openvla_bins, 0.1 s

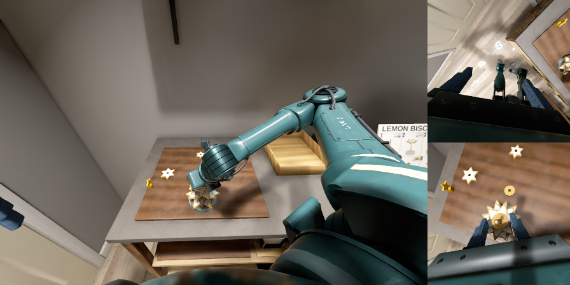R -39 133 488, -25 44 86, 87 -29 40, 47. L -358 138 191, 0 80 59, 84 -32 43, 110. Base. Head -32 36. Camera 514, 0 -81 -59

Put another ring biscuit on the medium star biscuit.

119 119 130 128 127 127 110 128 128 128 128 128 128 255 128 128 128 128 128
